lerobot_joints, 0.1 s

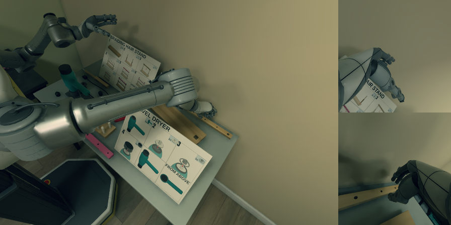R joints 89 44 -127 69 -135 51 -55, 781 -409 81, 27 -21 -94, 70 -62 34, 39, tips 14 23 134, 26 78 135, 7 79 135, -11 44 71. L joints 22 42 -4 136 -164 51 -60, 604 154 430, 61 -79 3, -78 -61 -13, 104, tips 9 10 133, 25 -112 135, 7 -113 135, -11 -113 131. Torso joints 730. Base. Camera 121 -585 861, 52 34 -78, 66 -75 11
{"right_j1.pos": 89.4, "right_j2.pos": 44.3, "right_j3.pos": -127.5, "right_j4.pos": 69.2, "right_j5.pos": -135.2, "right_j6.pos": 51.2, "right_j7.pos": -55.4, "right_grip.pos": 37, "right_thumb_x.pos": 14.1, "right_thumb_y.pos": 23.4, "right_thumb_z.pos": 134.0, "right_index_x.pos": 25.6, "right_index_y.pos": 77.8, "right_index_z.pos": 134.9, "right_middle_x.pos": 7.4, "right_middle_y.pos": 78.5, "right_middle_z.pos": 134.8, "right_ring_x.pos": -10.6, "right_ring_y.pos": 43.8, "right_ring_z.pos": 70.8, "left_j1.pos": 21.7, "left_j2.pos": 42.3, "left_j3.pos": -3.9, "left_j4.pos": 135.6, "left_j5.pos": -163.8, "left_j6.pos": 51.1, "left_j7.pos": -60.2, "left_grip.pos": 100, "left_thumb_x.pos": 8.8, "left_thumb_y.pos": 9.9, "left_thumb_z.pos": 133.1, "left_index_x.pos": 24.9, "left_index_y.pos": -112.5, "left_index_z.pos": 134.8, "left_middle_x.pos": 6.5, "left_middle_y.pos": -112.5, "left_middle_z.pos": 135.3, "left_ring_x.pos": -11.4, "left_ring_y.pos": -113.2, "left_ring_z.pos": 131.3, "t1.pos": 730.5, "forward.pos": 0.0, "left.pos": 0.0, "turn_left.pos": 0.0}

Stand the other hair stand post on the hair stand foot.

{"right_j1.pos": 88.3, "right_j2.pos": 43.4, "right_j3.pos": -127.5, "right_j4.pos": 67.8, "right_j5.pos": -135.3, "right_j6.pos": 50.9, "right_j7.pos": -55.8, "right_grip.pos": 37, "right_thumb_x.pos": 14.1, "right_thumb_y.pos": 23.4, "right_thumb_z.pos": 134.0, "right_index_x.pos": 25.6, "right_index_y.pos": 77.8, "right_index_z.pos": 134.9, "right_middle_x.pos": 7.4, "right_middle_y.pos": 78.6, "right_middle_z.pos": 134.8, "right_ring_x.pos": -10.6, "right_ring_y.pos": 43.7, "right_ring_z.pos": 70.2, "left_j1.pos": 21.6, "left_j2.pos": 42.3, "left_j3.pos": -3.9, "left_j4.pos": 135.7, "left_j5.pos": -163.9, "left_j6.pos": 51.0, "left_j7.pos": -60.2, "left_grip.pos": 100, "left_thumb_x.pos": 8.8, "left_thumb_y.pos": 9.9, "left_thumb_z.pos": 133.1, "left_index_x.pos": 24.9, "left_index_y.pos": -112.5, "left_index_z.pos": 134.8, "left_middle_x.pos": 6.5, "left_middle_y.pos": -112.5, "left_middle_z.pos": 135.3, "left_ring_x.pos": -11.4, "left_ring_y.pos": -113.2, "left_ring_z.pos": 131.3, "t1.pos": 730.5, "forward.pos": 0.0, "left.pos": 0.0, "turn_left.pos": 0.0}
